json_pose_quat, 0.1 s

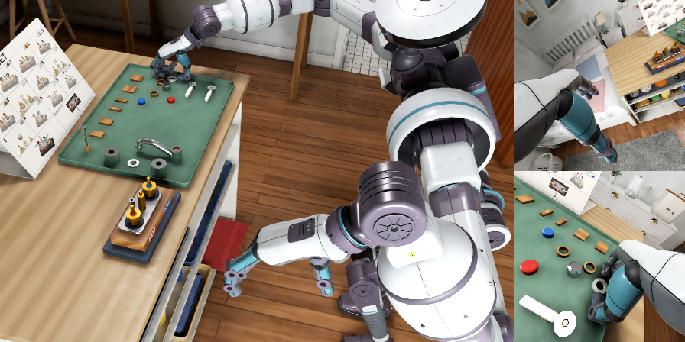R 835 -424 843, 1 10 -99, 100 -7 1, 25, tips 24 26 133, 25 90 135, 9 54 93. L 451 679 1228, 1 0 -100, -100 0 -1, 119, tips 21 14 152, 30 -130 154, 6 -130 154. Camera 505 1171 1927, 0 -73 -68, -100 -6 6
{"right": {"position": [0.835, -0.424, 0.843], "rotation": [0.032, -0.731, -0.681, -0.039], "gripper": 0.025, "thumb": [0.024, 0.026, 0.133], "index": [0.025, 0.090, 0.135], "middle": [0.009, 0.054, 0.093]}, "left": {"position": [0.451, 0.679, 1.228], "rotation": [0.001, -0.707, 0.707, -0.003], "gripper": 0.119, "thumb": [0.021, 0.014, 0.152], "index": [0.030, -0.130, 0.154], "middle": [0.006, -0.130, 0.154]}}

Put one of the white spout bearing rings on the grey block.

{"right": {"position": [0.835, -0.425, 0.843], "rotation": [0.032, -0.728, -0.684, -0.032], "gripper": 0.021, "thumb": [0.024, 0.030, 0.133], "index": [0.025, 0.086, 0.135]}, "left": {"rotation": [0.001, -0.706, 0.708, -0.003]}}
